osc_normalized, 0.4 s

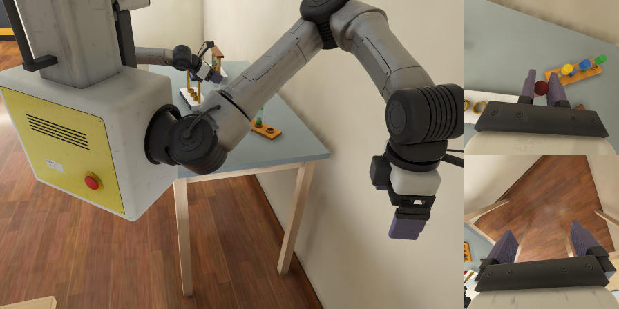R 36 -607 308, 9 -12 -99, -96 -27 -6, 94. L 684 53 168, 63 -55 -55, -66 -75 0, 23. Base. Camera -409 -503 658, 75 32 -58, 42 -90 5

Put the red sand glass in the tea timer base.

[0.000, 0.000, 0.000, 0.000, 0.000, 0.000, -1.00, 0.213, 0.553, 0.021, 0.000, 0.000, 0.000, 0.73, 0.000, 0.000, 0.000]
